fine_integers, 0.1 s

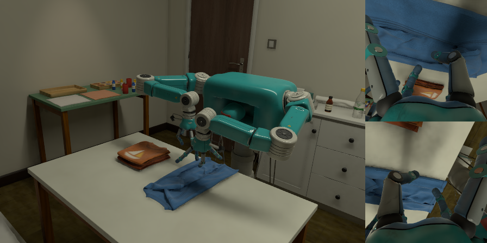R 316 -127 98, 1 0 -100, -86 51 0, 40, tips 0 -26 123, 96 0 108, 0 27 123, -92 0 112. L 420 28 89, -10 -18 -98, 54 82 -21, 29, tips 0 21 123, 97 0 108, 0 -21 123, -94 0 111. Base. Camera 1294 719 655, -70 -63 -33, -68 73 3
31596,-12688,9776,-15595,27202,-22,3964,0,-2639,12310,9618,0,10807,0,2665,12274,-9231,0,11196,41953,2814,8872,-8819,-29556,3186,2899,0,2150,12292,9683,0,10802,0,-2089,12303,-9404,0,11052,0,0,0

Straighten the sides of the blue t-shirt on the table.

31606,-12683,9771,-15596,27204,-20,3952,0,-2648,12309,9626,0,10798,0,2675,12269,-9577,0,10862,42079,1320,8542,-7186,-29781,3947,2992,0,2138,12294,9665,0,10821,0,-2152,12331,-9701,0,10757,0,0,0
